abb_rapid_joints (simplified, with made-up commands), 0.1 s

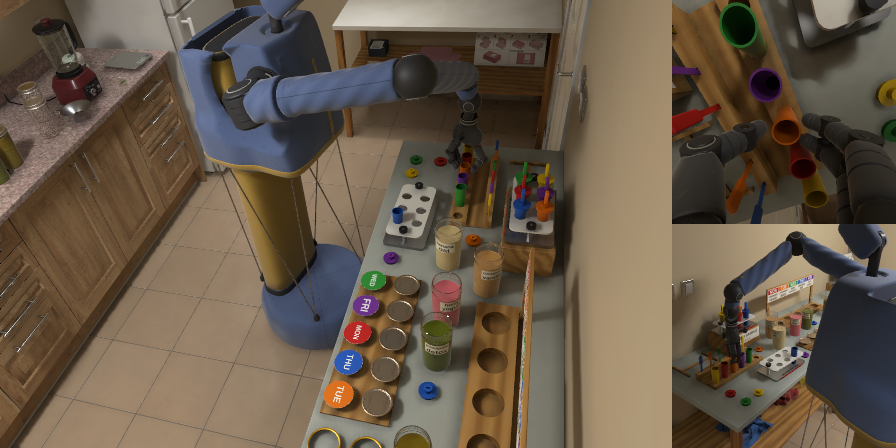R joints 108 -4 -116 100 -61 13 24, 631 219 102, 0 -1 -100, -98 20 0, 44, tips 0 -34 176, 15 32 178, -15 33 178. Torso joints 698. Base. Camera 1188 -1379 1397, -44 59 -68, 86 50 -11
MoveAbsJ [107.6,-4.0,-116.1,99.6,-60.9,13.0,24.4], v10, fine, tool0;
g_MoveTo 43.7;
Set_thumb [0.0,-33.7,176.0];
Set_index [15.2,32.4,177.7];
Set_middle [-15.2,32.6,178.0];
Set_torso [698.4];
Set_base [0.0,0.0,0.0];

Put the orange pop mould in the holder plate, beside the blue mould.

g_MoveTo 35.0;
Set_thumb [0.0,-26.7,176.0];
Set_index [15.2,24.4,177.7];
Set_middle [-15.2,24.6,178.0];
